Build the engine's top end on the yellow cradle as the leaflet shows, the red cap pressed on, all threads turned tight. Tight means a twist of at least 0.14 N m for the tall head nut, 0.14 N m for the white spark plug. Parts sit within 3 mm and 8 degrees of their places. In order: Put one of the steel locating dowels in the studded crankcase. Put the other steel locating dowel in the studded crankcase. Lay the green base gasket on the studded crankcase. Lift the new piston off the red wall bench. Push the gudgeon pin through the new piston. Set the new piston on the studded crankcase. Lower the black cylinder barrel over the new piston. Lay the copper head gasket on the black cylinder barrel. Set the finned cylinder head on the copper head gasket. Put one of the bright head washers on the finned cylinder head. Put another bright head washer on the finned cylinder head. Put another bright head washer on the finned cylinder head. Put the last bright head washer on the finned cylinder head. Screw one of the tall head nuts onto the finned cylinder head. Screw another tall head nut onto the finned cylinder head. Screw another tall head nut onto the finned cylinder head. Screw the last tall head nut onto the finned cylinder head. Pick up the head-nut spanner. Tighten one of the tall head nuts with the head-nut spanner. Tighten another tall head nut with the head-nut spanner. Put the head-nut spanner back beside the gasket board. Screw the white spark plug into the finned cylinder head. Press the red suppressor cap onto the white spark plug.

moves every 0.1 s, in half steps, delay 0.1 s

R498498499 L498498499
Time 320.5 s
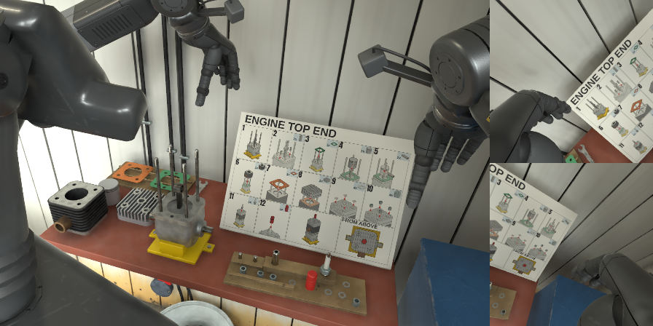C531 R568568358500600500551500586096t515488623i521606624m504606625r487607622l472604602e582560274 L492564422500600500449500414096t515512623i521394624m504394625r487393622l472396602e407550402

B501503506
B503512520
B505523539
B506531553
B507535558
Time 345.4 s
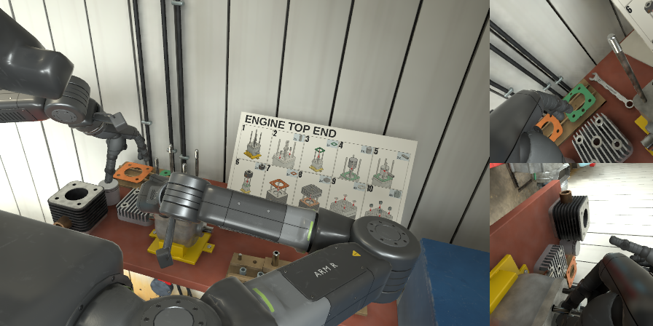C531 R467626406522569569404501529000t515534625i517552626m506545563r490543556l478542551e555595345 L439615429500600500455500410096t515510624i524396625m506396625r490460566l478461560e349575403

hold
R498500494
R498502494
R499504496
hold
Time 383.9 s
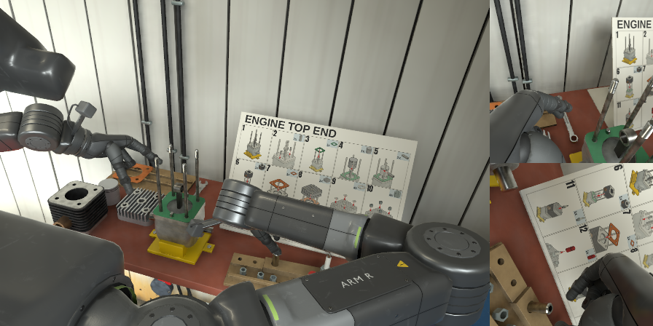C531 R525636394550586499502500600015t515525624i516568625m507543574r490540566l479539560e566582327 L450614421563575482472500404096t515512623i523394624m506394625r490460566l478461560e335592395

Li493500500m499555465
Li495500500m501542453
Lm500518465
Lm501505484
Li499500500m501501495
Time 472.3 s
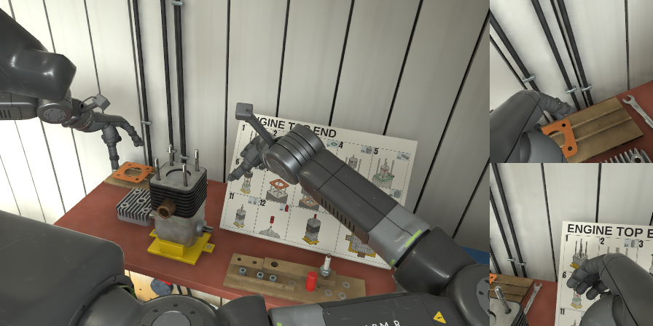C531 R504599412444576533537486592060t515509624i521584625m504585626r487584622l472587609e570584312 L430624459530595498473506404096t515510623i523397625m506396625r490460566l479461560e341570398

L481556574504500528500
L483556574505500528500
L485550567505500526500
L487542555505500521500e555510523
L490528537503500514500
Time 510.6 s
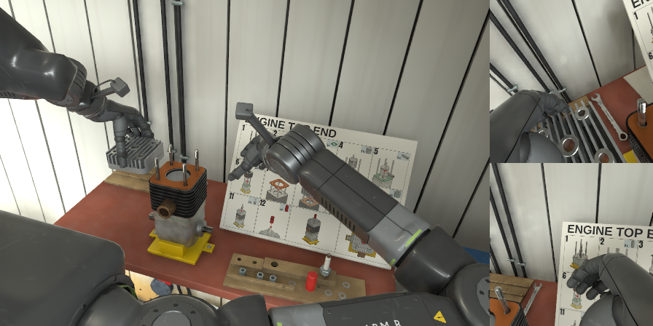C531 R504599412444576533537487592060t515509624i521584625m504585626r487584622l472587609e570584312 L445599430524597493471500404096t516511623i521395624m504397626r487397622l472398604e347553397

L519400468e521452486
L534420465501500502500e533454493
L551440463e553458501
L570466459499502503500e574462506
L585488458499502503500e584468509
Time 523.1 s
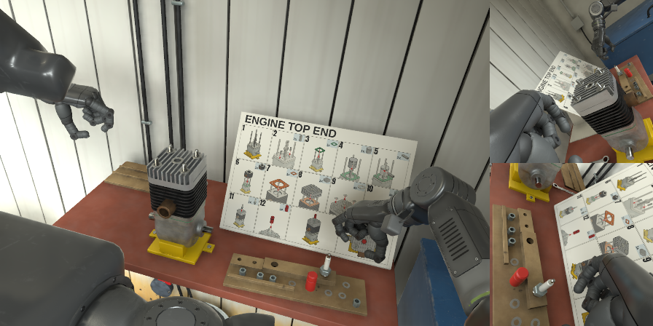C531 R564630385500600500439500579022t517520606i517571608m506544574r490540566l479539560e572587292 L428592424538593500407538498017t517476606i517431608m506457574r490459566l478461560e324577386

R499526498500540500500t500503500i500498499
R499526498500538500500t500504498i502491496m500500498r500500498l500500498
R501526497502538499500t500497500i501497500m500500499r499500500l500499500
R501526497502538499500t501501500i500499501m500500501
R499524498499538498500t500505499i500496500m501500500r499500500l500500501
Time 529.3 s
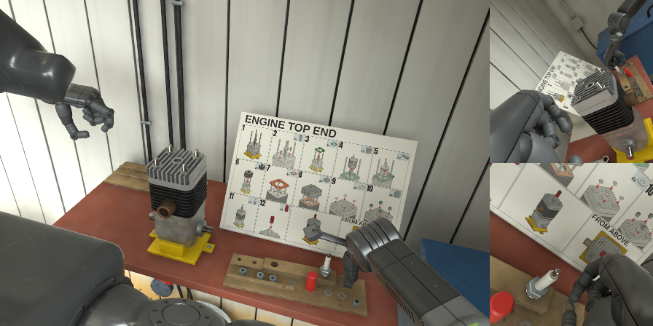C531 R564649385500600500533500594003t518534606i519559608m507544564r490541558l478541552e571588285 L428592424538593500407538498017t517476606i517431608m506457574r490459566l478461560e324577386

R471414514500490494500
R467402516498488494500e504488524
R465398516498488494500e504486530
R462398518498488494500 Le499492498
R453412518498488494500
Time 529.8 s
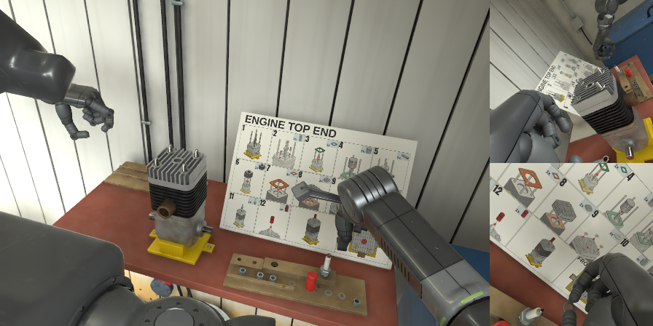C531 R557626389505600499523499597003t518534606i519559608m507544564r490541558l478541552e571586289 L428593424538593500407538498017t517476606i517431608m506457574r490459566l478461560e324577386

R444420522498486494500
R431436526500486494500
R420448532500484494500
R410462533500484494500
R404468535502484493500
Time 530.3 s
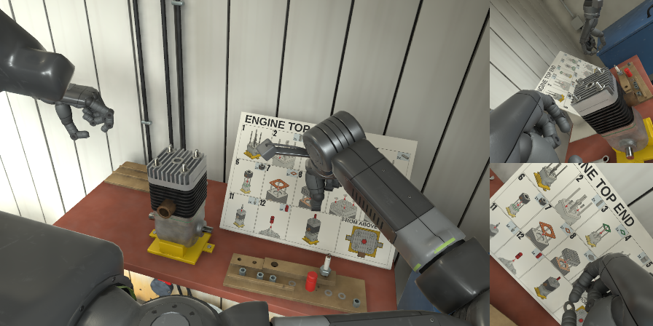C531 R537607397512599500509499600003t518534606i519559608m507544564r490541558l478541552e571583309 L428593424538593500407538498017t517476606i517431608m506457574r490459566l478461560e324576386

R402474536501484491500
R401472537501484491500e470478597
R401474537500484494500e463474595
R401472537502484493500e456474594
R401474537502484493500e451472589
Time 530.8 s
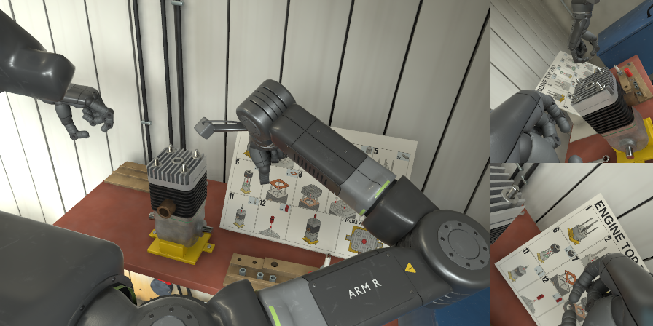C531 R511601407519598503494498600003t518534606i519559608m507544564r490541558l478541552e563577334 L428593424538593500407538498017t517476606i517431608m506457574r490459566l478461560e324576386

R402474536502482493500
R400474535502482493500
R402474534502484493500t500503499i501495497r499501499
R402474536502484493500
R402472536502484493500
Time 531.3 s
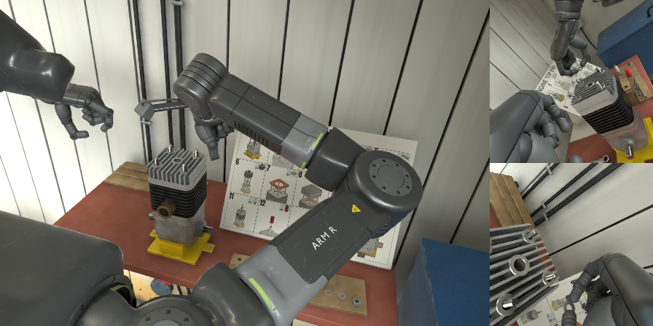C531 R488595416524597506481499598003t518533606i519559608m507544564r490542557l478541552e550572351 L427593424538593500407538498017t517476606i517431608m506457574r490459566l478461560e324576385

R404474533502484493500
R413480530502486493500e425470547
R438498522501490496500
R466512512501492497500
R486520503
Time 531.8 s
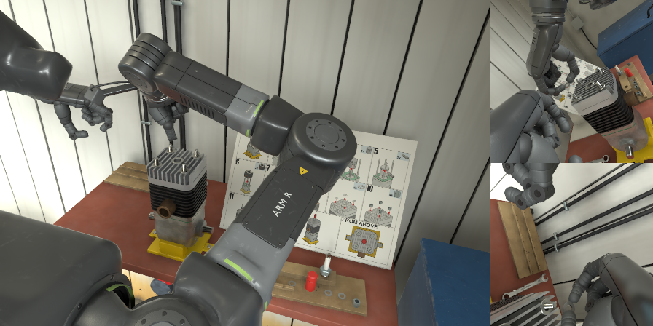C531 R466592425529595510468500595003t518533607i519558607m507544564r490542557l478541552e530566366 L427593424538593500407538498017t517476606i517431608m506457574r490459566l478461560e324576385

R497518499
R501510497
hold
hold
Ri500497498
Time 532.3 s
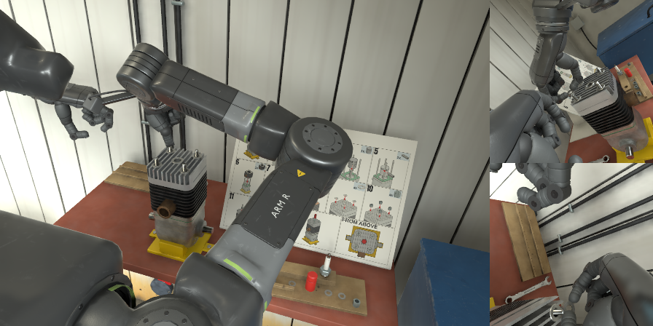C531 R466595425529595510468500595003t518533607i519558607m507544564r490542557l478541552e530567366 L427593424538593500407538498017t517476606i517431608m506457574r490459566l478461560e324576385

hold
hold
R503498497
R505498496
hold
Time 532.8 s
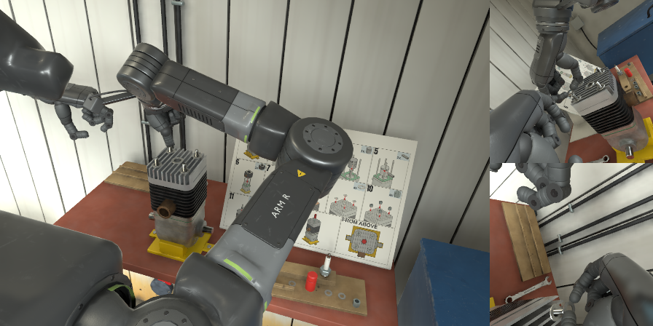C531 R466595425529595510468500595003t518533607i519558607m507544564r490542557l478541552e531567366 L427593424538593500407538498017t517476606i517431608m506457574r490459566l478461560e324576385

hold
hold
R501502497
R503506497
R503508497
R503506497
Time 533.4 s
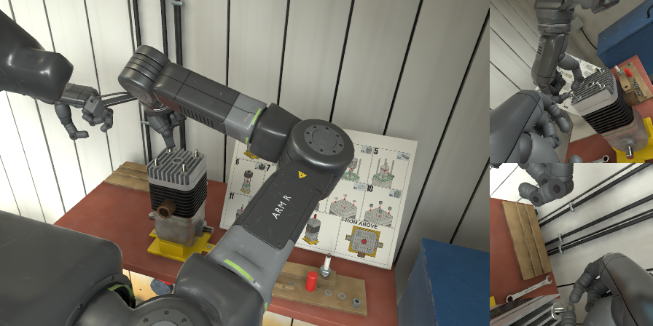C531 R466596425529595510468500595003t518533607i519558607m507544564r490542557l478541552e531568366 L427593424538593500407538498017t517476606i517431608m506457574r490459566l478461560e324576385

hold
R504500499
R504498499
R504498499
R504500499
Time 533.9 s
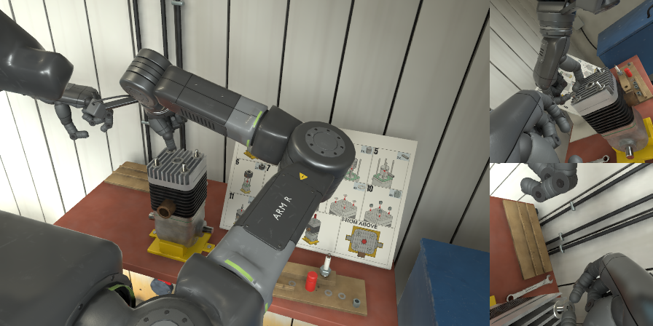C531 R467597425529595510468500595003t518533607i519558607m507544564r490542557l478541552e532569366 L427593424538593500407538498017t517476606i517431608m506457574r490459566l478461560e324576385

R503502497
R503504497
R501504497t500505497i500497499
hold
R501500496
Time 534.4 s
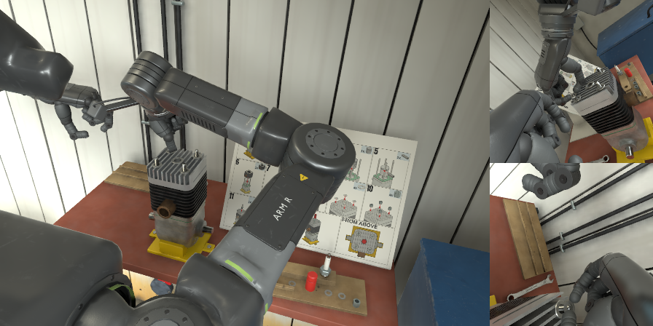C531 R467598425529595510468500595003t518533606i518559607m507544564r490542557l478541552e532569366 L427593424538593500407538498017t517476606i517431608m506457574r490459566l478461560e324576385

hold
hold
R501500497
R501504497
R501506497
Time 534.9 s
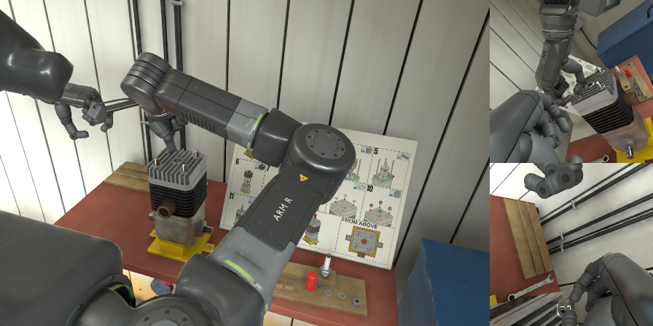C531 R467599425529595510468500595003t518534606i518559608m507544564r490542557l478541552e532570366 L427593424538593500407538498017t517476606i517431608m506457574r490459566l478461560e324576385

R501504497
R501502497
Rt500503499
Rt500501500i500499500
Rt500499500i500501500
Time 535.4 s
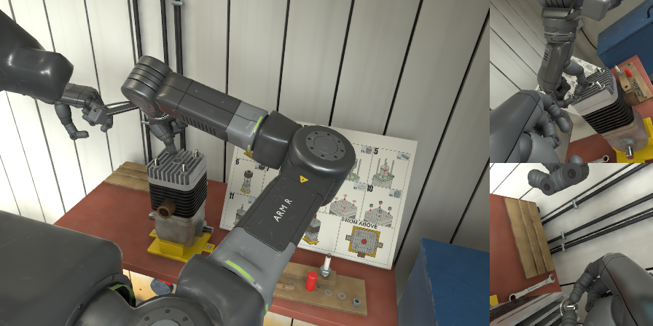C531 R467600425529595510468500595003t518534606i518559608m507544564r490542557l478541552e532570366 L427593424538593500407538498017t517476606i517431608m506457574r490459566l478461560e324576385

Rt500498500i500502500
Rt500497500i500503500
Rt500495500i499506500m500499504r500500502l501499502
Rm500500506r501497504l501498503
Rt500498500m500500506r500498506l501497504
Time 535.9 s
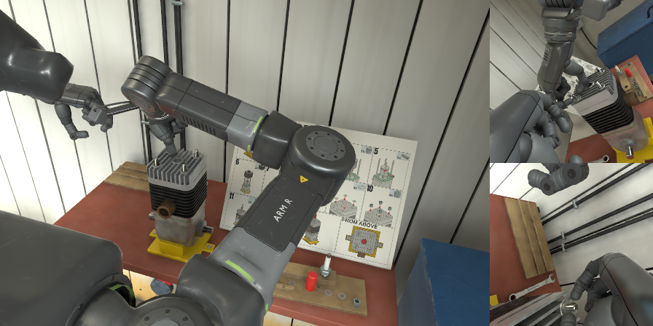C531 R467600425529595510468500595010t518529606i517565608m507544567r490541559l479540554e532570366 L427593424538593500407538498017t517476606i517431608m506457574r490459566l478461560e324576385

R501494496m500500506r500500504l500499505
R501482496r500500504
R501468497m500500503r500500502l500501503
R501462497r500500502
R501464497
